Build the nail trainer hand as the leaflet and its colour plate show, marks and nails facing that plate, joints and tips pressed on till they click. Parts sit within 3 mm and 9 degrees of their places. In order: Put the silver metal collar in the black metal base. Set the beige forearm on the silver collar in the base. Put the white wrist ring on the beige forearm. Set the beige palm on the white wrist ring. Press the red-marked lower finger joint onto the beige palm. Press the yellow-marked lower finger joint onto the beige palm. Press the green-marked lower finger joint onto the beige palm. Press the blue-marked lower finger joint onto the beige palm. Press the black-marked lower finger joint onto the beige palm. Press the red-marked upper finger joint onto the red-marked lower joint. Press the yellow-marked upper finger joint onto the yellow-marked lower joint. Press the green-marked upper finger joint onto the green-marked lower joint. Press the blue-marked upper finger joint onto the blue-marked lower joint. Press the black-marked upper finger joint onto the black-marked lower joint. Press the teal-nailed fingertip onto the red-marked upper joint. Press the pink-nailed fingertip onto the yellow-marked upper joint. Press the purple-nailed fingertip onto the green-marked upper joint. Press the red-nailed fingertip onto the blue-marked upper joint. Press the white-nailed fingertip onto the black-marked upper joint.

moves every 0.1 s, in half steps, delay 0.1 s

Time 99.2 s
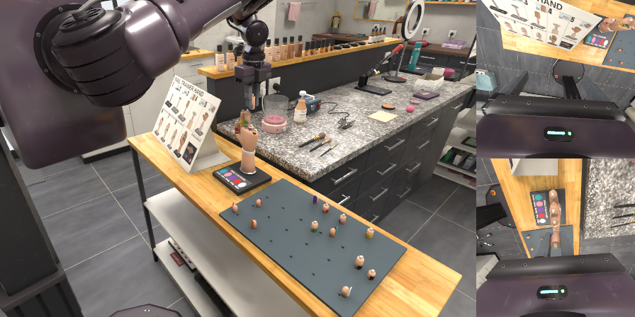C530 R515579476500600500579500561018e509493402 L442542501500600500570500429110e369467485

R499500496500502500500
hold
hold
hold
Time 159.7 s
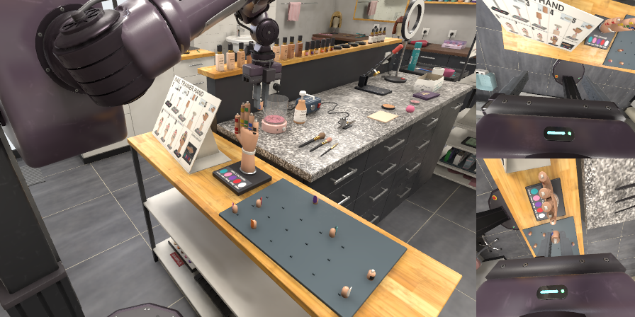C530 R518575472500600500583500555016e510488399 L442542503500600500571500429110e368467486

R482482514500490500500
R495492503
hold
hold
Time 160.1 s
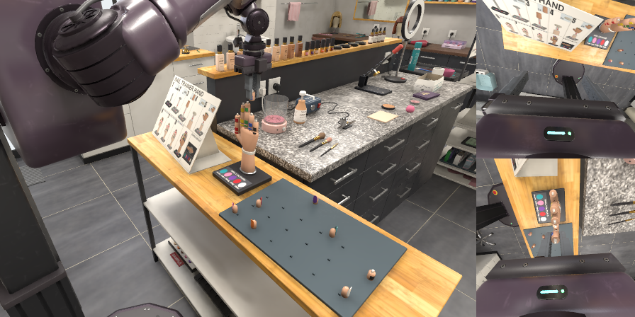C530 R515572476500600500580500561016e507488401 L442542503500600500571500429110e368467486

hold
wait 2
R501500494
hold
R501500494
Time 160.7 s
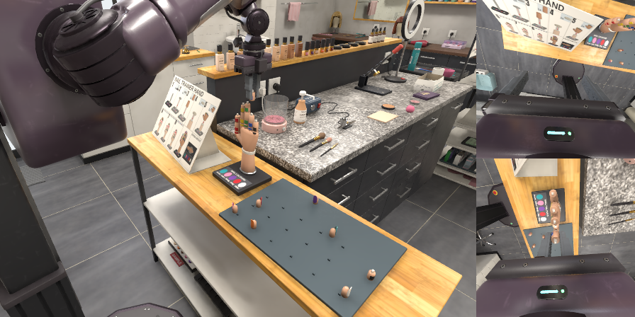C530 R515572475500600500580500560016e508488401 L442542503500600500571500429110e368467486

hold
hold
R499516496500498500500
R501534494500496500500
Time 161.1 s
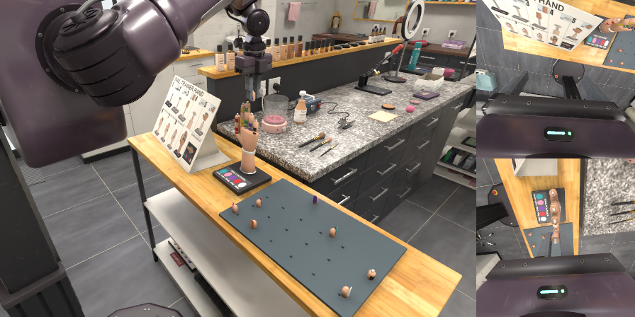C530 R515572475500600500580500561016e508488401 L442542503500600500571500429110e368467486

R501538494502496500500
R501532496
R501526496
R499520496
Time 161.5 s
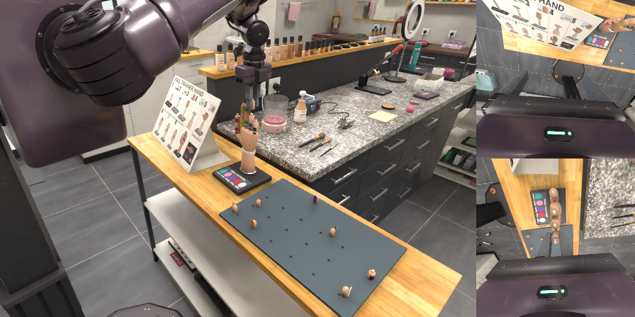C530 R515580475500600500578500562016e510492401 L442542503500600500571500429110e368467486

R497516496
R499512496
hold
hold
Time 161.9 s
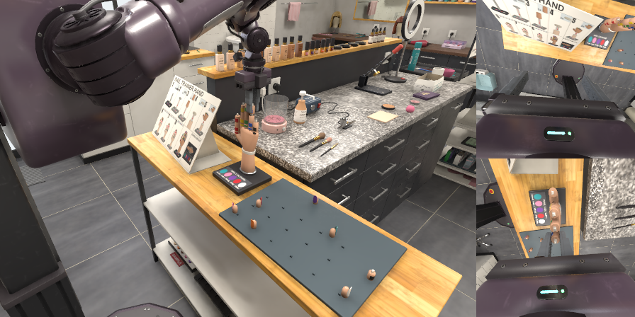C530 R515583475501600501578499562016e510493402 L442542503500600500571500429110e368467486

R501508496
hold
hold
R499482494
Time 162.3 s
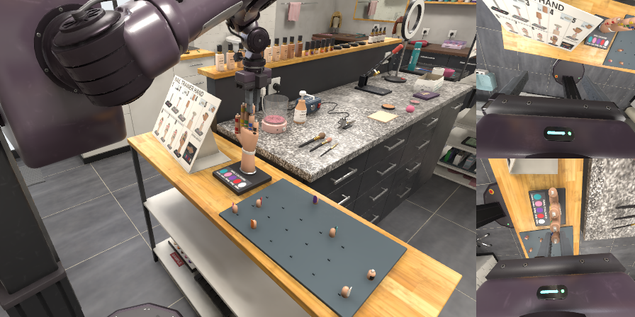C530 R515583475500600501578499562016e510493402 L442542503500600500571500429110e368467486

R497458495
R492444489
R484450481
R477468478e496478491
